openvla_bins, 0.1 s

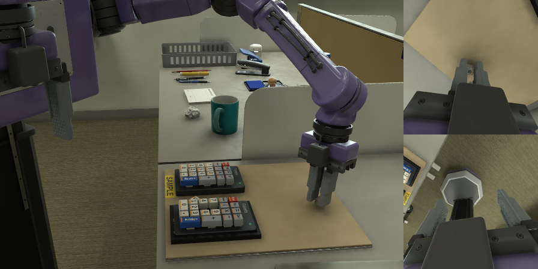R -203 10 464, 1 91 40, -57 34 -75, 94. L 229 121 788, -8 94 33, -68 -29 67, 16. Base. Camera 466, -1 -91 -40

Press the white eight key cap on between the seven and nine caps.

128 128 128 128 128 128 255 123 122 124 128 122 126 40 128 128 128
